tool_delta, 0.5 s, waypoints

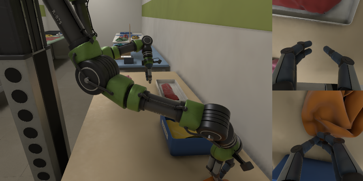R 267 476 397, 2 100 -1, -92 2 -39, 0, tips 0 -3 144, 12 7 148, -12 0 145. L 87 393 1065, 9 100 0, 5 0 -100, 30, tips 0 24 145, 12 -23 146, -12 -23 146. Base. Camera 524, 0 40 91, 100 0 0

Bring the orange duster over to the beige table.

R516525395507510489500t500526483i500474487m500484490 L500500500500500500501t500500500i500500500m500499500 B500500500
